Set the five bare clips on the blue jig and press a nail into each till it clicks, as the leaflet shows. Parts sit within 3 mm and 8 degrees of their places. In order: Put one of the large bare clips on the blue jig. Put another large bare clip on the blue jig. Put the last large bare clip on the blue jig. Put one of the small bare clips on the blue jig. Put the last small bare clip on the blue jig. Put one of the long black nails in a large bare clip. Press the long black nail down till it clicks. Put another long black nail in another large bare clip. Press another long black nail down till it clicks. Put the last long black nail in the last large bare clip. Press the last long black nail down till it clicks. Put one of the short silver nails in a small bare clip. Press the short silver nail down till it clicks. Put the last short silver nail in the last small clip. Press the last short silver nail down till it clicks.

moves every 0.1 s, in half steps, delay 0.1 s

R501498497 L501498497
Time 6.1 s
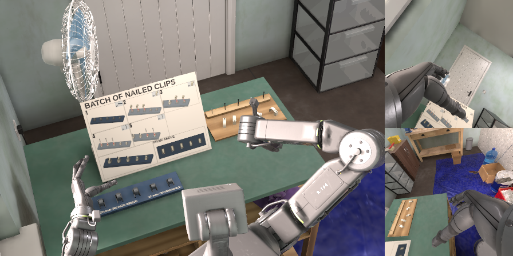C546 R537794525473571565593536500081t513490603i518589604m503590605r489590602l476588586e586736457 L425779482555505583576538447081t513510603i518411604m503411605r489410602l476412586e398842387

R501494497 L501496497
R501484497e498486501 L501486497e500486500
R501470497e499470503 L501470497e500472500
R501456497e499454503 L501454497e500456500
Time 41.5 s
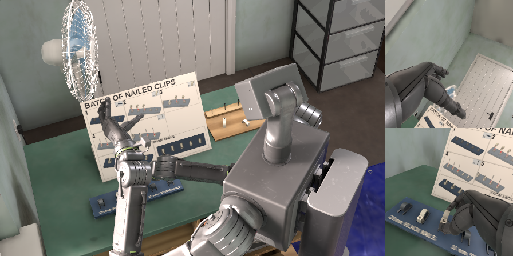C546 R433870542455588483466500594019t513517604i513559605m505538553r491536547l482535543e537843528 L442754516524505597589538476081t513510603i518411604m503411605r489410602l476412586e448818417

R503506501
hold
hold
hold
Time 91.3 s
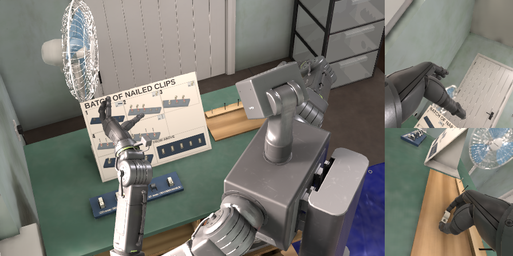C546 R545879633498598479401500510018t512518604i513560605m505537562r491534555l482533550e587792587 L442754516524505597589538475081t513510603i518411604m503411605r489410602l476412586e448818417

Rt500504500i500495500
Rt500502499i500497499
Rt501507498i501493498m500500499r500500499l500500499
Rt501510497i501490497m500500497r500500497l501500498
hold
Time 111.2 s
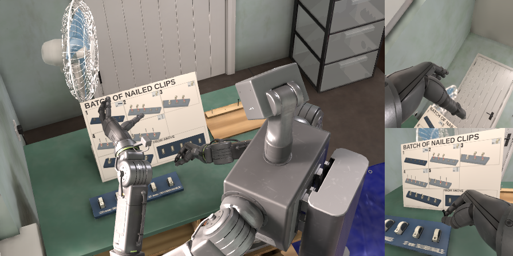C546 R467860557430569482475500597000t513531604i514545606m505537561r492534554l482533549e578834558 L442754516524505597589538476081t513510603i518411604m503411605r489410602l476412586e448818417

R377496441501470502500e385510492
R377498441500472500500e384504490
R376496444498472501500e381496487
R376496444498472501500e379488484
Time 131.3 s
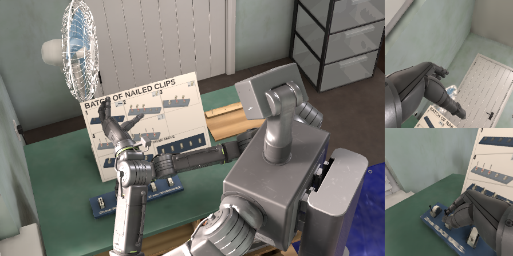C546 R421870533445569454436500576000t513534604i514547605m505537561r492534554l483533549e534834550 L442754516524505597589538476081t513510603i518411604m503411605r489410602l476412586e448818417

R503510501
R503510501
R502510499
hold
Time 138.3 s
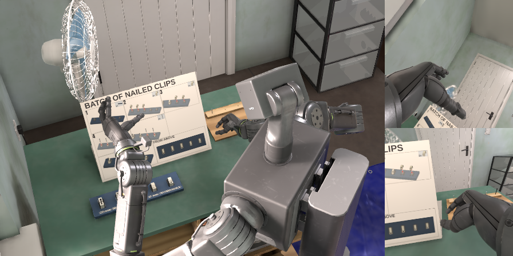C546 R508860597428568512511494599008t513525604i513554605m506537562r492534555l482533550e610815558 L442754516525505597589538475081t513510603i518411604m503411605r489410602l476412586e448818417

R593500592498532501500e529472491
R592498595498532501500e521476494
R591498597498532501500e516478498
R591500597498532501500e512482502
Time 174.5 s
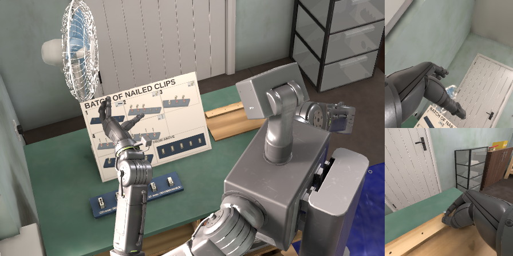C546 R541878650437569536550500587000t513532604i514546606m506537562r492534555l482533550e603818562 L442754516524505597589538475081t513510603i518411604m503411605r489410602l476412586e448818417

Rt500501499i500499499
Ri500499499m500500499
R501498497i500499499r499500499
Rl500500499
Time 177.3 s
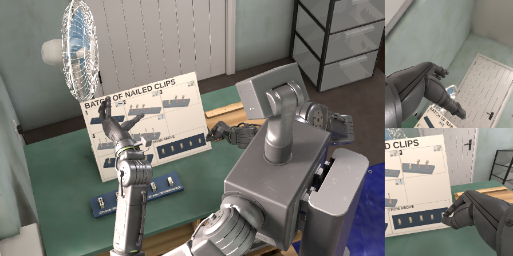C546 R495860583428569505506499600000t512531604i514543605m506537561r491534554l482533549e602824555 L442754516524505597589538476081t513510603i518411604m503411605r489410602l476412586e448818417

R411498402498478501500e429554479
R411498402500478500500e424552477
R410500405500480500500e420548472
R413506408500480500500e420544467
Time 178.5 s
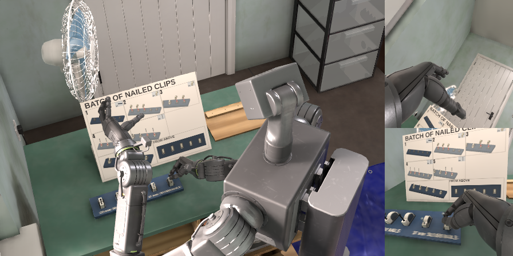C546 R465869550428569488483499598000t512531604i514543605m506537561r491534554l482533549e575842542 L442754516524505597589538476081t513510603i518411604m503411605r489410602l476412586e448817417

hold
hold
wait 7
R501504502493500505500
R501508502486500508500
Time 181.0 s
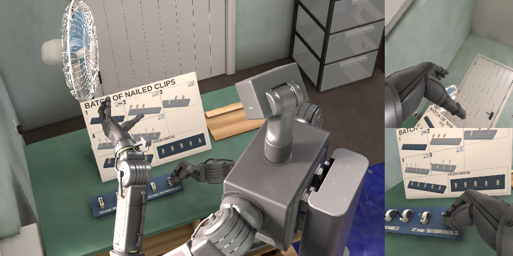C546 R465874550426565483483505598000t512531604i514543605m506537561r491534554l482533549e576843541 L442754516524505597589538475081t513510603i518411604m503411605r489410602l476412586e448817417

R500500500t500499500i500503501
Rt500498500i499504501
Rt500498500i499505501
Rt500492500i498512500
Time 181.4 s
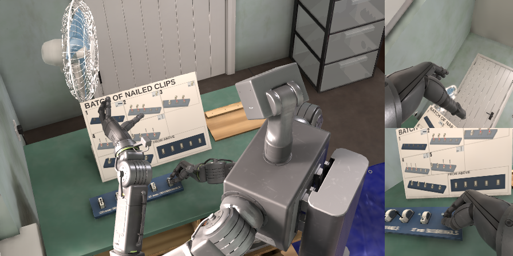C546 R464874550426565483483505598000t512528605i514544606m506537561r491534554l482533549e576843541 L442754516524505597589538475081t513510603i518411604m503411605r489410602l476412586e448817417

Rt501495500m500500501r500500501l500500501
Rt501497500i499511500
Rt500501500i499509499l501500501
Rt500501500i499508500
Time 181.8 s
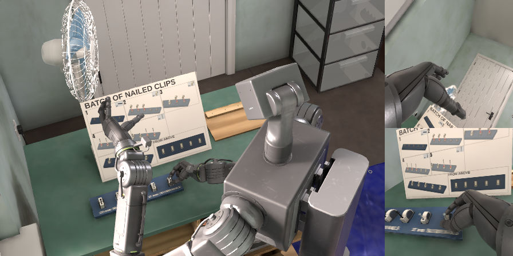C546 R464874550426565483482505598008t513523605i513551605m506537562r491534555l482533550e576843541 L442754515524505597589538476081t513510603i518411604m503411605r489410602l476412586e448817417

hold
Ri499506501
hold
Ri500499500
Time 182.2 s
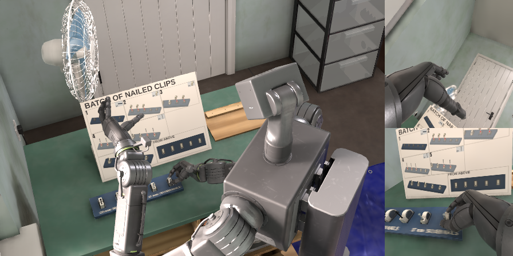C546 R464875550426565483483505598011t513524605i512559605m506537562r491534555l482533550e576843541 L442755516524505597589538475081t513510603i518411604m503411605r489410602l476412586e448817417

Ri500496500
R502488499503500501500
R504480499505500502500e499498509
R502472495512500502500
R503472490514500503500
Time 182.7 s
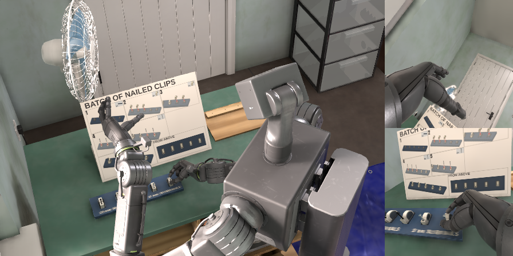C546 R464873550425565484483504598009t513524605i513555605m506537562r491534555l482533550e576842541 L442754516524505597589538475081t513510603i518411604m503411605r489410602l476412586e448817417

R504478483519500503500
R506488476519500503500
R506496478514500503500
R504502483510500503500
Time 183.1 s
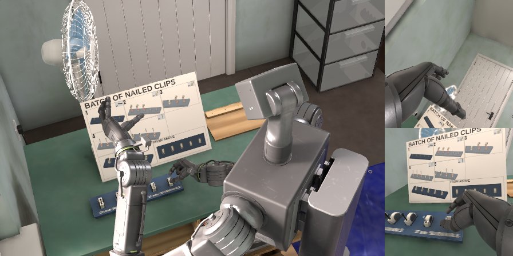C546 R465869548425565491483494598009t513524605i513555605m506537562r491534555l482533550e577843540 L442754516524505597589538475081t513510603i518411604m503411605r489410602l476412586e448818417

R503510490
R502516495
R504518499
R502516499
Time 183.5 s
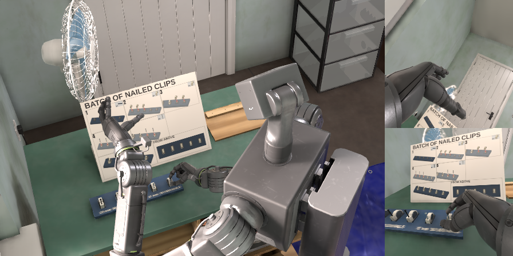C546 R465871546424564494483489598009t513524605i513555605m506537562r491534555l482533550e577844537 L442754516524505597589538475081t513510603i518411604m503411605r489410602l476412586e448818417

R502514499
R502514499
hold
R502510499
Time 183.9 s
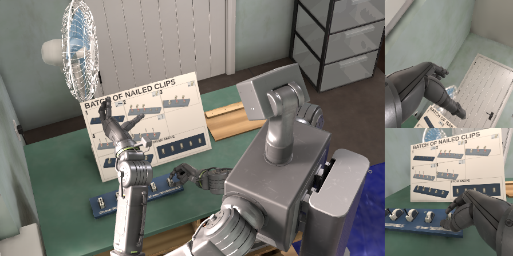C546 R465871546423564494483488598009t513524605i514553605m506537562r491534555l482533550e577844536 L442754515524505597589538476081t513510603i518411604m503411605r489410602l476412586e448818417

R502504499i498502501
R500496500
R500486500i497502501
R500478500
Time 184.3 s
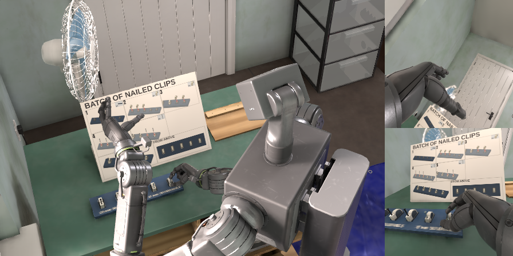C546 R465871546424564494483489598009t513524605i513554605m506537562r491534555l482533550e578844536 L442755516524505597589538476081t513510603i518411604m503411605r489410602l476412586e448818417

R502480499
Ri500499500
hold
R502498499
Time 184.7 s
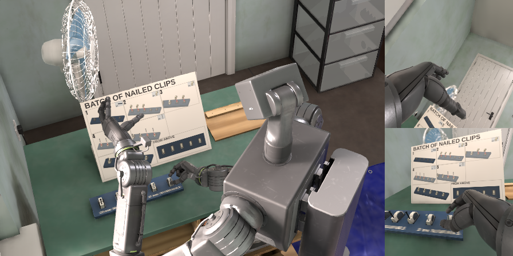C546 R465868546424565494483489598010t513524605i512556606m506537562r491534555l482533550e578844537 L442754516524505597589538476081t513510603i518411604m503411605r489410602l476412586e448818417

hold
R502496499t500499500i500501500
R502490499t500493500i500507500
R502478499t500487500i500512500e496496512
R504458499497500499500t500483500i500516500
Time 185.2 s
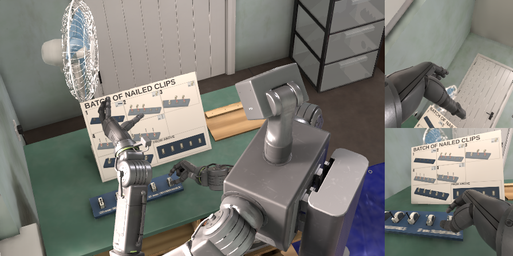C546 R465867546424565494483489598014t513521605i512558606m506537562r491534555l482533550e578844537 L442754516524505597589538476081t513510603i518411604m503411605r489410602l476412586e448818417

R509438494494500496500t500482500i500518500
R523434482491500493500t500481500i500518499
R536438473489500494500t500482498i500518497
R543454468489500494500i500512498
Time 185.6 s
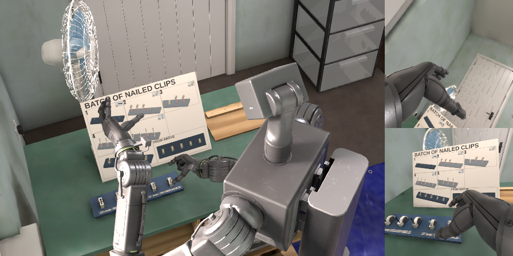C546 R468857544426566491483494598047t513499605i512580606m506537562r491534555l482533550e577843539 L442755516524505597589538475081t513510603i518411604m503411605r489410602l476412586e448817417

R541466468491500495500
R532480477494500496500e518504475
R521488483e514506471
R512494491497500499500t500499500e508504477
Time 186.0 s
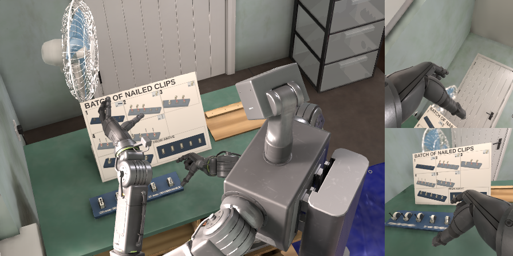C546 R474852539428568488482499598060t513490603i512589604m506537562r491534555l482533550e581843537 L442754516524505597589538475081t513510603i518411604m503411605r489410602l476412586e448818417

hold
hold
hold
hold
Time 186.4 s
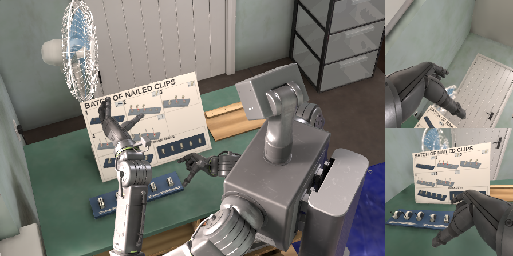C546 R475851538428568487482500598061t513489603i512589604m506537562r491534555l482533550e583843534 L442754516524505597589538475081t513510603i518411604m503411605r489410602l476412586e448818417

hold
hold
hold
hold
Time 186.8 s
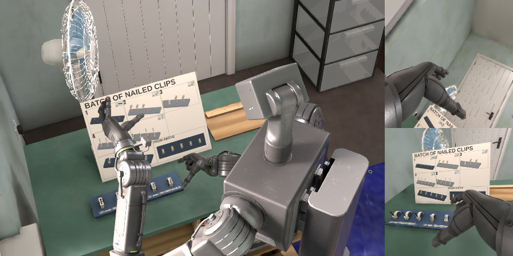C546 R475851538428568487482500598061t513489603i512589604m506537562r491534555l482533550e583843534 L442754516524505597589538476081t513510603i518411604m503411605r489410602l476412586e448818417

hold
hold
hold
hold
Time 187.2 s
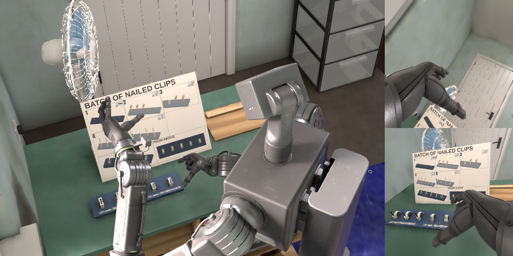C546 R475851538428568487482500598061t513489603i512589604m506537562r491534555l482533550e583843534 L442754516524505597589538475081t513510603i518411604m503411605r489410602l476412586e448818417

done
